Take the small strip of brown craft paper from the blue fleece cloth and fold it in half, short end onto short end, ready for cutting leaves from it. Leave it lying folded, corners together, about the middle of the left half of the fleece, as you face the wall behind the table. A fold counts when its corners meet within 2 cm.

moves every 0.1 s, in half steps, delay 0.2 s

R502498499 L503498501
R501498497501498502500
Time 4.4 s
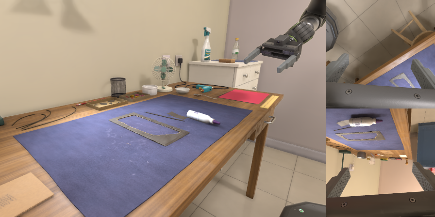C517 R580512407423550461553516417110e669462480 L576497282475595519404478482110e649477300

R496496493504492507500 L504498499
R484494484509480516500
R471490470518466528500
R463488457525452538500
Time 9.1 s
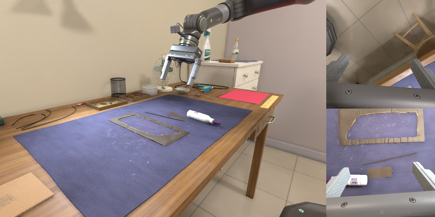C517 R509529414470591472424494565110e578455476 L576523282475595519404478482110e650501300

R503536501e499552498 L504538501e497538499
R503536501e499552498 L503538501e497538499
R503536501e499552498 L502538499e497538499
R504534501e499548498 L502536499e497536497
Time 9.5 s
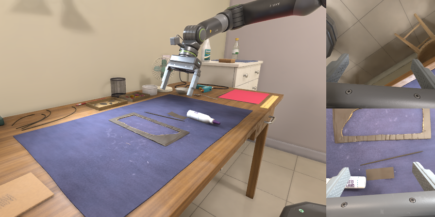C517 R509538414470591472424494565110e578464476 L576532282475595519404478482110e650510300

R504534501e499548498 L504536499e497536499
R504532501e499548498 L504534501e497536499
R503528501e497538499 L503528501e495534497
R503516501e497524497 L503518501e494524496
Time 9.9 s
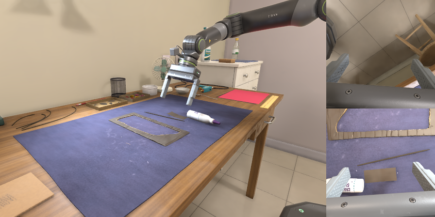C517 R509547414470591472424494565110e578472476 L576540282475595519404478482110e650518300

R504504501
hold
hold
hold
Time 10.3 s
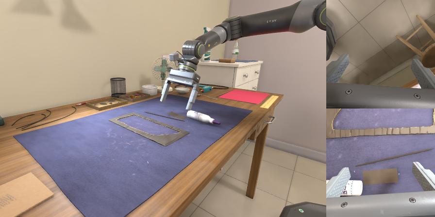C517 R509550414470591472424494565110e578475476 L576543282475595519404478482110e649524300

hold
R503506501500500500475 L502500499
R503514501
R503524501
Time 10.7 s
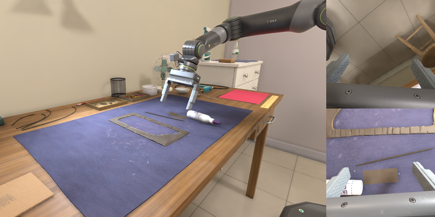C517 R509550414470591472424494565110e578475476 L576544282475595519404478482110e649524300

R501532502
R503528501
R504518501
hold
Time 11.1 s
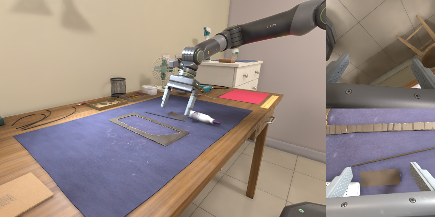C517 R509556414470591472424495565094e579484475 L576544282475595519404478482110e649524300

R502500499
hold
hold
hold
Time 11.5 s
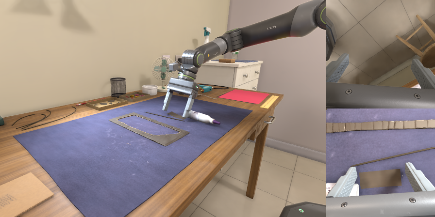C517 R509558414470591472424494565085e580488475 L576544282475595519404478482110e649524300

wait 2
R503496501
hold
R503498501
R503498501
hold
R503498501
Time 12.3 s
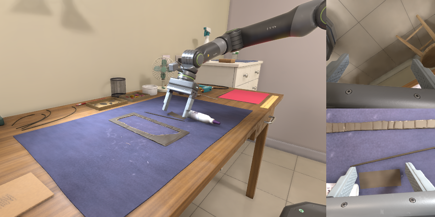C517 R509558414470591472424494565085e580488475 L576544282475595519404478482110e649524300

R504502501
R504504501500502500500
R504504501
R503504501
R502504499
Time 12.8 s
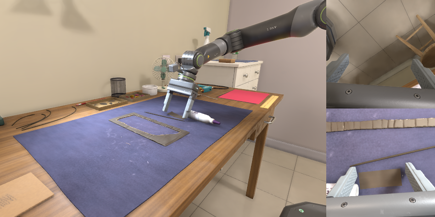C517 R509559414470591472424495565085e580489475 L576544282475595519404478482110e649524300

R502504499
R503506501
R502498499
R503498501
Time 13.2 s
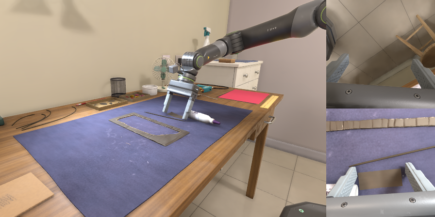C517 R509560414470591472424495565085e580491475 L576544282475595519404478482110e649524300

hold
hold
hold
hold
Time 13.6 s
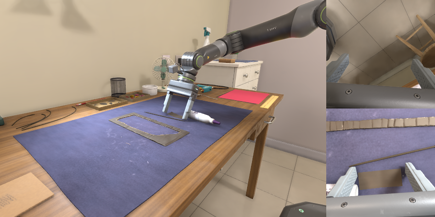C517 R509560414470591472424495565085e580490475 L576544282475595519404478482110e649524300

R504498499501500502495
R508500498501500502489
R509500495
R509500495502500499481
R508500498
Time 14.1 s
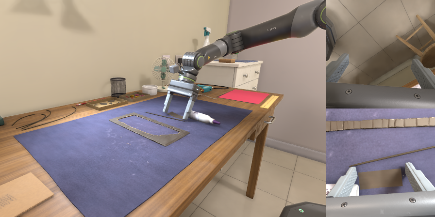C517 R509560414469591472424494565079e581490475 L576544282475595519404478482110e649524300

R507500496501500502490
R511500494
R511500494500500500490
R511500494
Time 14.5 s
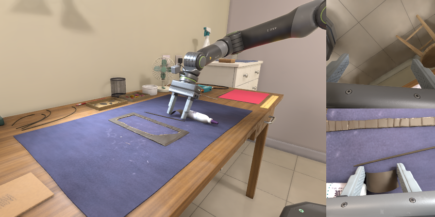C517 R511560412469591473424494565056e581491475 L576544282475595519404478482110e649524300

R511500494500500500490
R513500494
R513498494501500502490
R512498492
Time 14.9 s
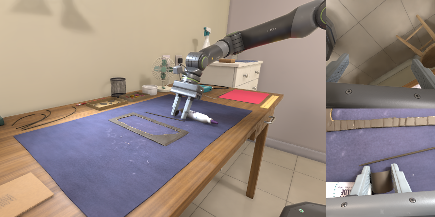C517 R513560411470591472424494565036e581491475 L576544282475595519404478482110e649524300

R512498492500500500490
R512498492
R510498492500500500492
R510498492
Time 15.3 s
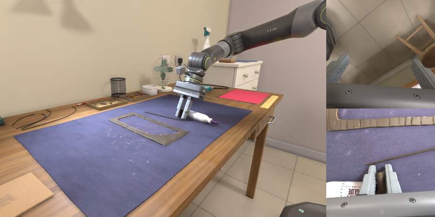C517 R515560409469591473425494565016e582491475 L576544282475595519404478482110e649524300

R511496494500500500495
R509496495
R508498498
R506498498
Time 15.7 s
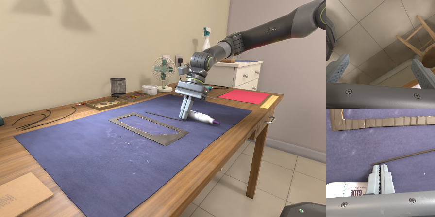C517 R516560408470591473425495565002e582492475 L576544282475595519404478482110e649524300

hold
hold
R502488499
R499476498
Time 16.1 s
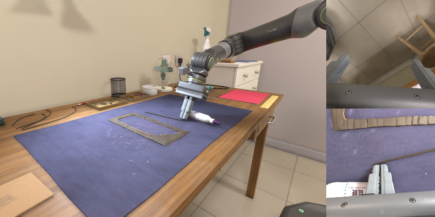C517 R517560407470591473425494565002e582492475 L576544282475595519404478482110e649524300

R488462489
R472454478501500502500
R451454466504498505500
R434462452508496510500
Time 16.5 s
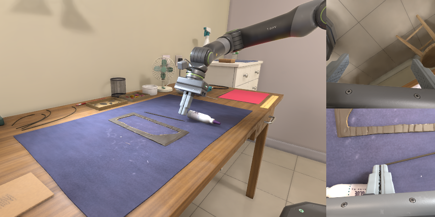C517 R515555406470591473425494565002e580489475 L576544282475595519404478482110e649524300

R422478443509492514500
R417492441512492517500
R416496441513492521500
R415496440513492521500
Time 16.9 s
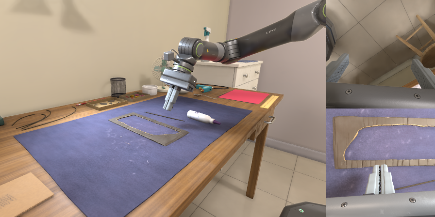C517 R497549393463590477422484561002e570506456 L576544282475595519404478482110e649524300

R415498440515490520500
R417498441515490520500
R416498441513492521500
R416502441513492521500
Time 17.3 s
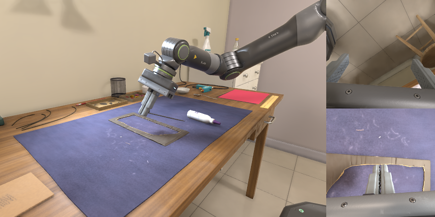C517 R477548380452586483422467553002e563515431 L576544282475595519404478482110e649524300

R421514444510494518500
R429526450508496512500
R446532463505498509500
R464534474
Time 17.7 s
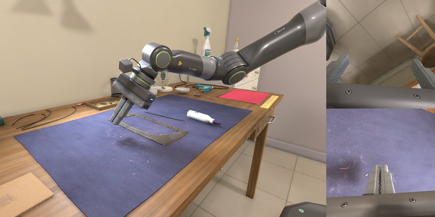C517 R459552367444582487423455546002e556512407 L576544282475595519404478482110e649524300

R484530489
R497520499501500502500
hold
R503500503
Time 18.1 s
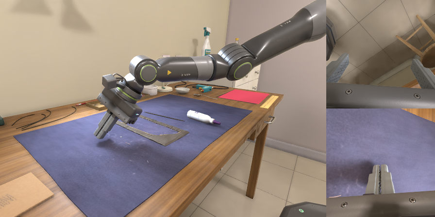C517 R454558363443581487424453545002e554508398 L576544282475595519404478482110e649524300

hold
hold
R501494504500500500510
R500492506500500500514
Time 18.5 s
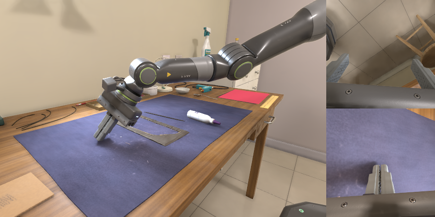C517 R454559363442581487424453545002e554507397 L576544282475595519404478482110e649524300

R497490505
R499490504501500502520
R503488503
R507488502500500500510
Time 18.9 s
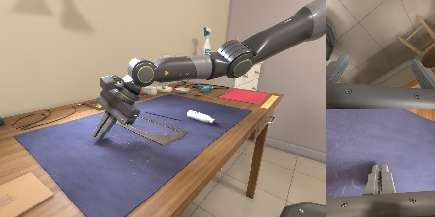C517 R452558364443581487424453545010e553506396 L576544282475595519404478482110e649524300

R510488499
R515490495500500500507
R518490492
R520490491500500500507
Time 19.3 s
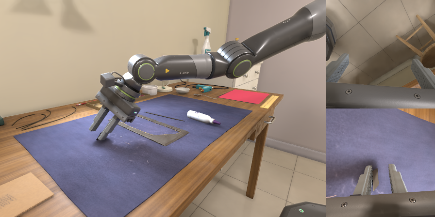C517 R453556364442581487424453545034e554506397 L576544282475595519404478482110e649524300

R522490491
R520486491500500500515
R516476492
R513462496500500500522
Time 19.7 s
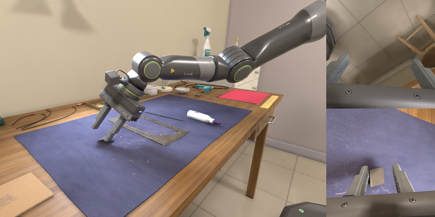C517 R457555362443581487424453545049e555510400 L576544282475595519404478482110e649524300

R517448501
R525438505500500500529
R525436506
R523438507500500500518
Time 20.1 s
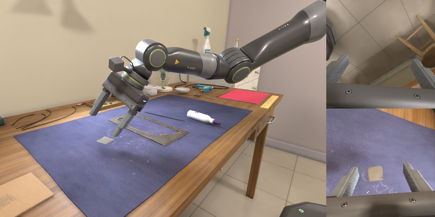C517 R460544361443581487424453545092e556511404 L576544282475595519404478482110e649524300

R520450504
R516460503
R511478501
hold
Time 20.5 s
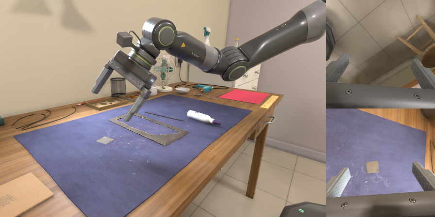C517 R464534362443581487424453545110e555510408 L576544282475595519404478482110e649524300

hold
hold
hold
hold
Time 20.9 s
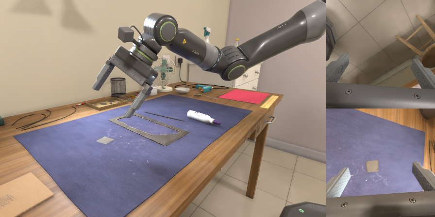C517 R465533362443581487424453545110e555510408 L576544282475595519404478482110e649524300

hold
hold
hold
hold
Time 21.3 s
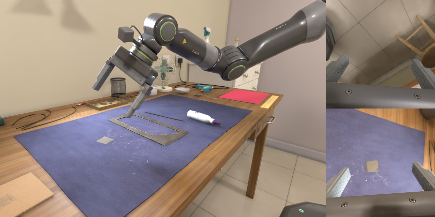C517 R465533362443581487424453545110e555510408 L576544282475595519404478482110e649524300

hold
hold
hold
hold
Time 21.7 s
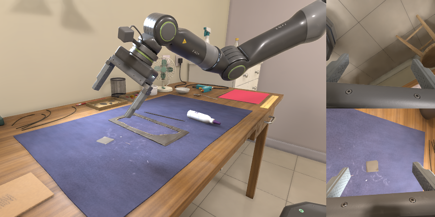C517 R465533362443581487424453545110e555510408 L576544282475595519404478482110e649524300

done
